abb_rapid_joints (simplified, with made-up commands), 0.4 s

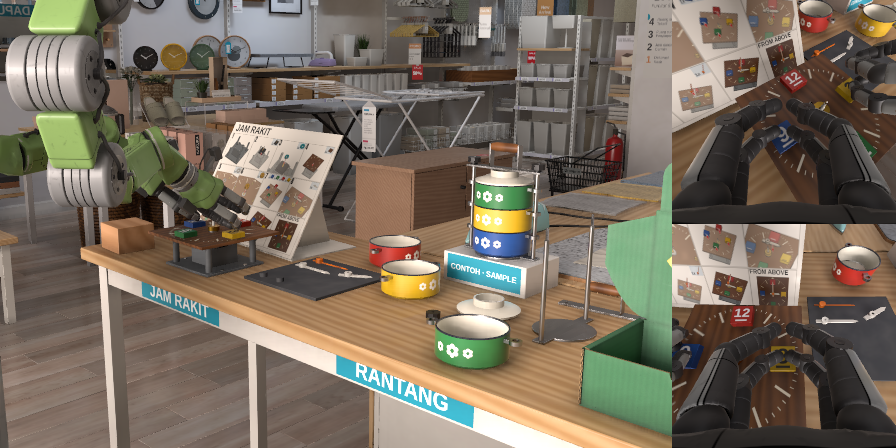R joints -29 -43 61 78 -18 -67 157, 518 -101 114, 77 -15 -62, -18 -98 0, 4, tips 18 -10 147, 18 10 147, -18 8 146, -18 -9 146. L joints -3 -31 65 61 61 -71 53, 551 32 114, 51 -60 -62, -76 -65 0, 3, tips 19 9 147, 18 -10 146, -18 -11 147, -18 11 148. Torso joints 760. Base. Camera -736 -1157 462, 82 53 -22, 54 -84 0
T_ROB_R: MoveAbsJ [-28.6,-43.2,60.6,78.5,-18.2,-66.8,156.6], v10, fine, tool0;
T_ROB_R: g_MoveTo 4.2;
T_ROB_R: Set_thumb [18.4,-10.0,146.6];
T_ROB_R: Set_index [18.4,10.1,146.6];
T_ROB_R: Set_middle [-18.4,8.4,146.1];
T_ROB_R: Set_ring [-18.4,-8.5,146.3];
T_ROB_L: MoveAbsJ [-2.7,-31.5,65.0,60.7,60.9,-71.2,53.2], v10, fine, tool0;
T_ROB_L: g_MoveTo 3.4;
T_ROB_L: Set_thumb [18.5,9.5,146.8];
T_ROB_L: Set_index [18.4,-9.9,146.4];
T_ROB_L: Set_middle [-18.4,-11.3,147.4];
T_ROB_L: Set_ring [-18.4,11.4,148.1];
Set_torso [760.5];
Set_base [0.0,0.0,0.0];

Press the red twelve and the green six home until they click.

T_ROB_R: MoveAbsJ [-31.9,-48.4,61.7,83.3,-16.7,-66.6,154.2], v100, fine, tool0;
T_ROB_R: g_MoveTo 4.0;
T_ROB_R: Set_thumb [18.4,-10.2,146.6];
T_ROB_R: Set_index [18.4,10.6,146.6];
T_ROB_R: Set_middle [-18.4,9.5,146.2];
T_ROB_R: Set_ring [-18.4,-9.5,146.3];
T_ROB_L: MoveAbsJ [-4.8,-24.1,63.5,55.6,60.9,-71.4,53.9], v100, fine, tool0;
T_ROB_L: g_MoveTo 3.8;
T_ROB_L: Set_thumb [18.5,10.2,146.8];
T_ROB_L: Set_index [18.4,-10.2,146.6];
T_ROB_L: Set_middle [-18.4,-10.3,146.4];
T_ROB_L: Set_ring [-18.4,10.3,147.1];
